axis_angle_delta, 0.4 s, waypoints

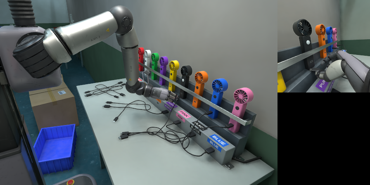R 579 -187 909, 87 -3 -49, 10 -97 23, 13, tips 13 21 104, 13 57 105, 5 37 62, -9 34 55. Base. Camera 80 -724 1269, 45 78 -43, 87 -49 1

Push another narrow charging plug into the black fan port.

position: 0.2 -0.7 -0.5; rotation: 0.90 -0.05 0.43 15.2; gripper: 1.2; thumb: 0.0 0.1 0.0; index: 0.0 0.0 0.0; middle: 0.0 0.0 0.0; ring: 0.0 0.0 0.1
